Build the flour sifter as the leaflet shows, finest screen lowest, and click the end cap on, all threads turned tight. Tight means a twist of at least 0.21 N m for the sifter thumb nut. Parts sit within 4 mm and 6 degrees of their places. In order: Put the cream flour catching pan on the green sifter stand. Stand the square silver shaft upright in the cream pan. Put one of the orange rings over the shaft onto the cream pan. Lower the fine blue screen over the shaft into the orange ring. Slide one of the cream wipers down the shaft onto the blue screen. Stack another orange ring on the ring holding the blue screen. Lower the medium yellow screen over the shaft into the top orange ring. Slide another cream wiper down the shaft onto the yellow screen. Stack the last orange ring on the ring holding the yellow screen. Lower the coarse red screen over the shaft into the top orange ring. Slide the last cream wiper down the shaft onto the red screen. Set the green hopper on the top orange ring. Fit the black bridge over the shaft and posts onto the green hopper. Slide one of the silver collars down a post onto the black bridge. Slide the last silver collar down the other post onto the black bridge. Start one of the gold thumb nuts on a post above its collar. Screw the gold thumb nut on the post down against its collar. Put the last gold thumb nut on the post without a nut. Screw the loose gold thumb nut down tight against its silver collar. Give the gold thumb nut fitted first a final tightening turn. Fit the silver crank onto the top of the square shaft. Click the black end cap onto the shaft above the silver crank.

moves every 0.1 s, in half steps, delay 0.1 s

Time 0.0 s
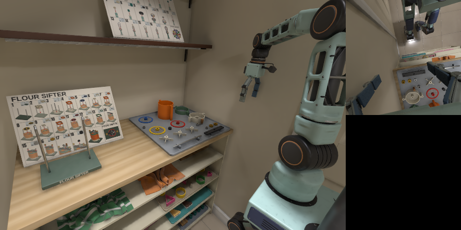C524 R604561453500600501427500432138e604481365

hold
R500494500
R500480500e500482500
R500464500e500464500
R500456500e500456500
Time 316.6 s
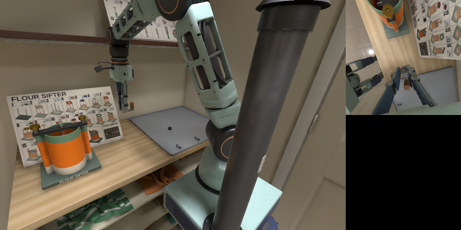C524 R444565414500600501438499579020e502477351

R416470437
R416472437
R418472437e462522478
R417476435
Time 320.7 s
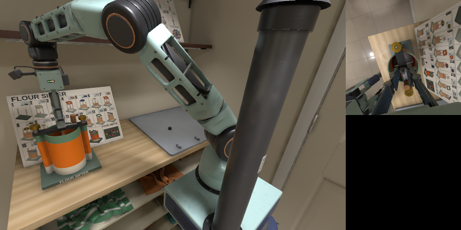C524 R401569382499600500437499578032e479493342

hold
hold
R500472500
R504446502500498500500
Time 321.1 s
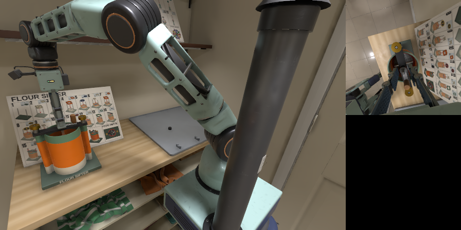C524 R400567382499600500437499578033e479492342

R516438514500494500500
R530452528500490500500
R548478548500482500500e528476510
R564506561500476500507
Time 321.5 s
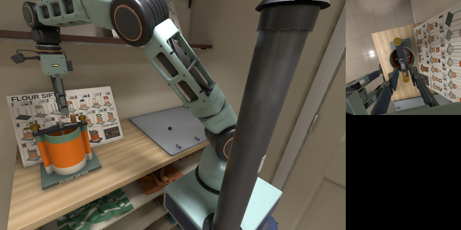C524 R405557386499600500433499574033e483489344

R571524567500474498500
R573532569500474498500
R573534569500472500500
R573534569502472500500
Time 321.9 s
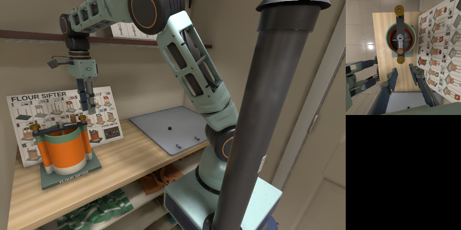C524 R421563401499600500419499559040e490483348

R575534569502474500500
R573534569500474498500
R571534569500472498500
R573536569500472500500
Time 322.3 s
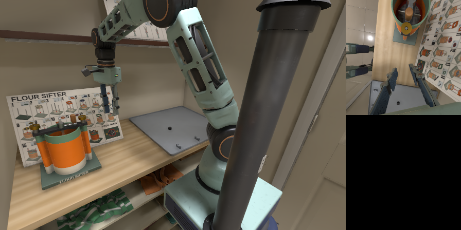C524 R438570416500600500409500541040e497480354

R573534569502474500500
R573532569502474500500
R571534569502472500500e502504530
R571534569500474500500
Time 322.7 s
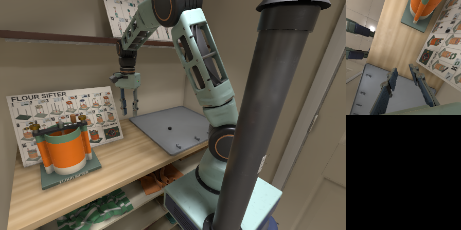C524 R456579433499600501402499519040e501479362

R573536569500474498500
R573534569502472498500
R575534569502472500500
R571534569500474500500
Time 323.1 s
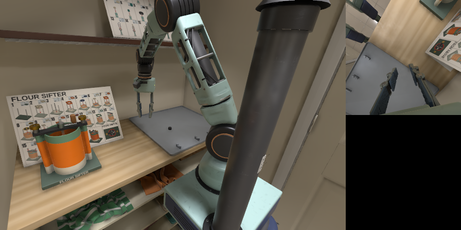C524 R471586446500600501400500500040e501481370

R573534569500474500500
R571536569502472500500
R573536569502472500500
R573538569502474500500
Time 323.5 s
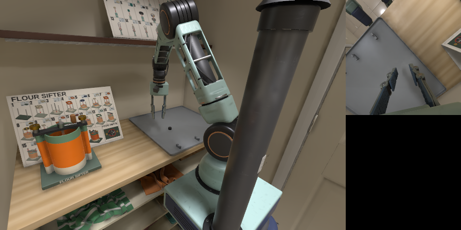C524 R487593461500600500402500480040e503484382

R567544565502476500500
R562548556502478500500
R540548536500486500500
R518544518502492500500
